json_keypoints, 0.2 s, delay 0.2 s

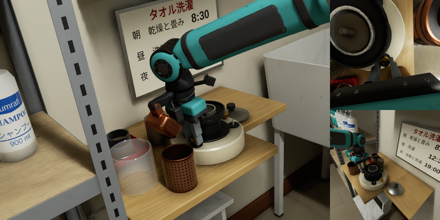R 670 143 75, -1 -14 -99, -100 0 1, 25. Camera 59 667 518, 74 -54 -40, -64 -75 -16
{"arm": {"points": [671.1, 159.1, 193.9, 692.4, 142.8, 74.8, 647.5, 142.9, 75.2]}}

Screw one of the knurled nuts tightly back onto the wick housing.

{"arm": {"points": [673.7, 159.1, 194.6, 700.2, 137.5, 75.7, 641.2, 147.8, 75.8]}}
